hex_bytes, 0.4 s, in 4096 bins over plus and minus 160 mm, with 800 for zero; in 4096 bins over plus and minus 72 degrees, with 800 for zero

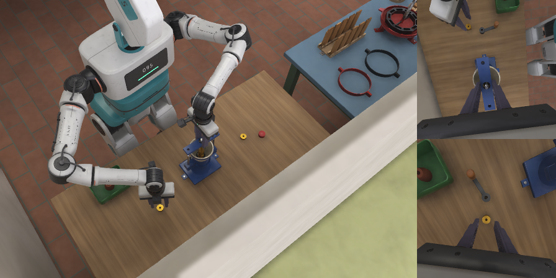R -136 1486 533, 0 100 0, 100 0 8, 44. L 28 1310 732, 0 100 0, -60 0 80, 32. Base. Camera 1546, 4 87 49, 100 -4 0

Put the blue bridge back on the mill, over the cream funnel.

800800949800800800A767ED800880800800800FF2800800800
